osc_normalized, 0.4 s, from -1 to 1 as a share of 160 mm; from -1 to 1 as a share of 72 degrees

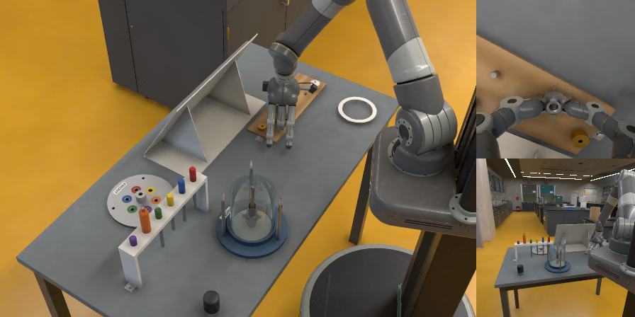R 444 -310 17, 0 1 -100, -8 100 1, 29, tips 0 -29 158, 30 124 157, 0 23 160, -30 124 157. Base. Camera 291 1197 1431, 13 -67 -73, -98 -19 0

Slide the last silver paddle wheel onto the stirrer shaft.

[0.000, 0.001, 0.136, 0.000, 0.000, 0.000, 0.85, 0.000, 0.033, -0.006, 0.000, -0.061, 0.048, 0.000, -0.035, -0.014, 0.000, -0.057, 0.044, 0.000, 0.000, 0.000]
